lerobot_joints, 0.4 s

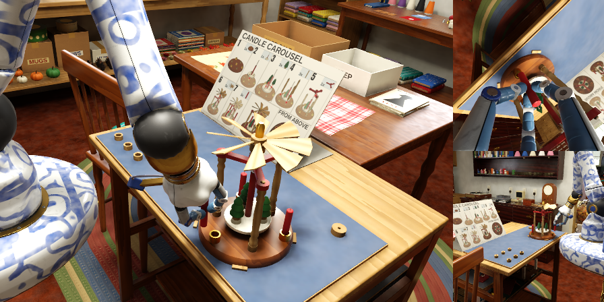R joints 7 19 -41 139 73 43 -136, 384 -144 123, 44 24 -86, 77 40 51, 9, tips 0 -12 145, 12 7 147, -11 5 146. Torso joints 520. Base. Camera 82 -640 606, 48 70 -52, 85 -52 9
{"j1.pos": 6.6, "j2.pos": 19.2, "j3.pos": -40.6, "j4.pos": 139.4, "j5.pos": 73.4, "j6.pos": 43.5, "j7.pos": -136.0, "grip.pos": 6, "thumb_x.pos": 0.0, "thumb_y.pos": -11.8, "thumb_z.pos": 145.3, "index_x.pos": 12.2, "index_y.pos": 6.6, "index_z.pos": 146.6, "middle_x.pos": -10.6, "middle_y.pos": 5.4, "middle_z.pos": 146.5, "t1.pos": 519.6, "forward.pos": 0.0, "left.pos": 0.0, "turn_left.pos": 0.0}

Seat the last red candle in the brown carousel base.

{"j1.pos": 5.7, "j2.pos": 25.0, "j3.pos": -39.7, "j4.pos": 136.2, "j5.pos": 79.9, "j6.pos": 44.1, "j7.pos": -137.9, "grip.pos": 0, "thumb_x.pos": 0.0, "thumb_y.pos": -3.8, "thumb_z.pos": 141.8, "index_x.pos": -3.7, "index_y.pos": 0.1, "index_z.pos": 138.5, "middle_x.pos": 5.4, "middle_y.pos": 1.4, "middle_z.pos": 138.5, "t1.pos": 519.3, "forward.pos": 0.0, "left.pos": -0.1, "turn_left.pos": 0.0}
